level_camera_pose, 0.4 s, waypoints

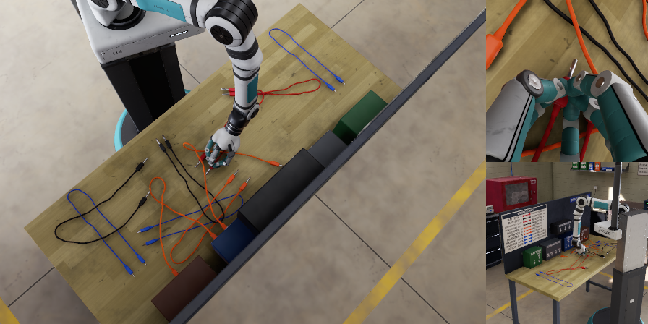R -55 1324 422, -43 71 -56, -61 22 76, 5, tips 0 -8 144, 9 -2 143, 5 7 144, -4 14 145, -12 -9 146. Base. Camera 1351, 4 95 31, 100 -4 0
R486831356457571444439522576005t500500500i500500500m500500500r500500500l500500500 B500500500

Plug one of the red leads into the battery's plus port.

R486830356457571445439522576000t500511493i484505489m490486488r509479486l520513486
